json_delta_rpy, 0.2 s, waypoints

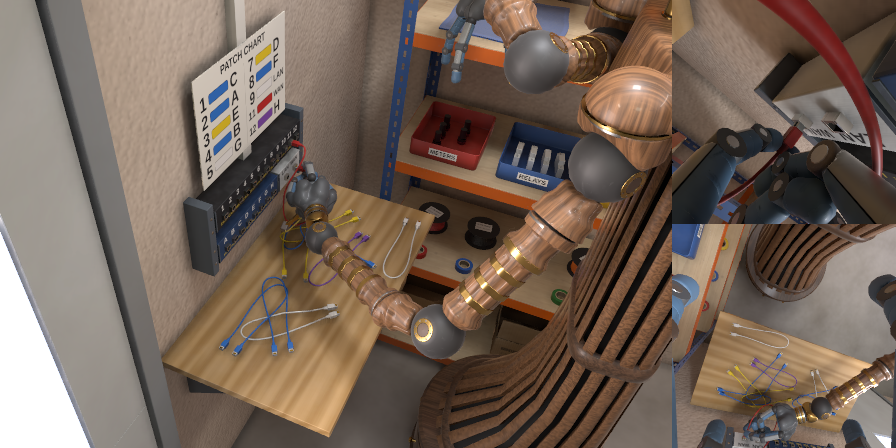R 355 -165 592, -19 15 -97, 43 90 5, 195, tips 0 -110 179, 109 0 179, 0 109 179, -109 0 179. L 765 -80 214, 50 -87 0, 87 50 -1, 0, tips 0 -21 146, 13 -2 180, 0 24 105, -9 -2 178. Base. Camera 266 1226 1254, 22 -72 -66, -94 -34 5

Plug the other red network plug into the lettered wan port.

{"right": {"position": {"x": 0.5, "y": -0.1, "z": -0.2}, "thumb": {"thumb_x": 0.0, "thumb_y": 0.1, "thumb_z": 0.0}, "index": {"index_x": -0.1, "index_y": 0.0, "index_z": 0.0}, "middle": {"middle_x": 0.0, "middle_y": -0.1, "middle_z": 0.0}, "ring": {"ring_x": 0.1, "ring_y": 0.0, "ring_z": 0.0}}, "left": {"position": {"x": 7.5, "y": 1.7, "z": 1.3}, "rotation": {"roll": 0.0, "pitch": -0.1, "yaw": 0.2}, "thumb": {"thumb_x": 0.0, "thumb_y": -5.3, "thumb_z": -6.3}, "index": {"index_x": -12.9, "index_y": 2.9, "index_z": -6.8}, "middle": {"middle_x": 0.0, "middle_y": 1.0, "middle_z": 6.0}, "ring": {"ring_x": 15.6, "ring_y": 3.2, "ring_z": -9.8}}, "base": {"forward": 0.1, "left": 0.1, "turn_left": 0.0}}
